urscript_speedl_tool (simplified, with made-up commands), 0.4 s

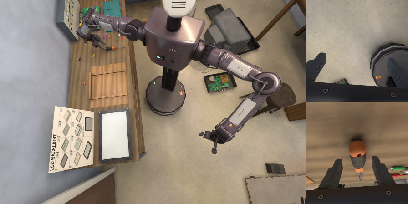R -509 1091 904, 50 87 5, -10 0 99, 52. L 358 1006 39, 0 100 0, -92 0 39, 110. Base. Camera 1903, -3 96 29, 100 3 0

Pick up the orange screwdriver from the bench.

right: speedl(in_tool([-0.024, 0.002, 0.095, 0.00, 0.00, 0.00]), a=5)
right: rq_move(134)
left: speedl(in_tool([0.000, 0.000, 0.000, 0.00, 0.00, 0.00]), a=5)
left: rq_move(0)
set_base([0.000, 0.000, 0.000])
